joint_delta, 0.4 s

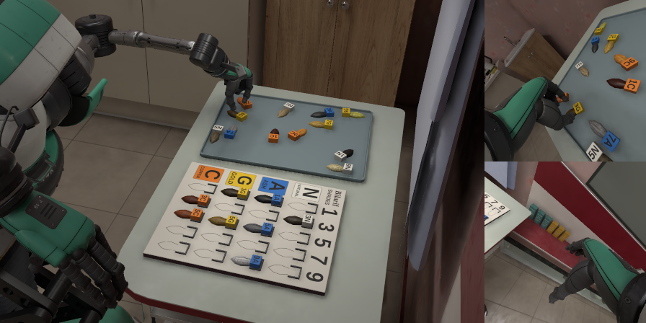R joints 142 83 -74 113 -84 104 -148, 420 -350 329, 0 0 -100, 100 0 0, 96, tips 15 -12 123, 21 106 124, 4 106 125, -13 107 122, -28 104 102. L joints 137 111 -116 128 44 -93 78, 404 519 49, 1 5 -100, -45 -89 -5, 16, tips 15 -25 124, 15 -69 125, 7 -43 74, -10 -40 66, -21 -39 60. Torso joints 137. Base. Camera 752 -830 950, -19 76 -62, 97 26 2

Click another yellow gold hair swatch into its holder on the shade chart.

L483484470493486535542499t500499500i500502500m500500500l500500500 B500500500
